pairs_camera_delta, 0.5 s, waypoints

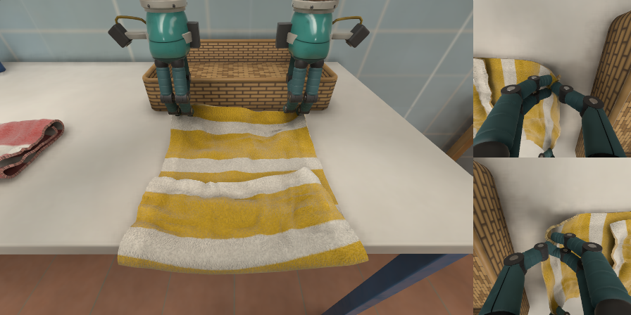R 106 -95 375, 1 73 69, 2 69 -73, 0, tips 0 -1 141, 12 6 145, -12 0 143. L -97 -94 372, -1 73 68, 0 -68 73, 0, tips 0 6 143, 12 -7 144, -12 -8 144. Base. Head 0 42. Camera 247, 0 -74 -67

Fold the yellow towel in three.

R: position x=+2 y=+3 z=-42 rotation rx=+2.7 ry=+0.2 rz=+0.7 thumb thumb_x=+0 thumb_y=+16 thumb_z=-10 index index_x=+0 index_y=-17 index_z=-8 middle middle_x=+0 middle_y=-11 middle_z=-6 | L: position x=-5 y=+4 z=-43 rotation rx=+2.4 ry=+0.0 rz=+0.0 thumb thumb_x=+0 thumb_y=-18 thumb_z=-11 index index_x=+0 index_y=+15 index_z=-7 middle middle_x=+0 middle_y=+14 middle_z=-6
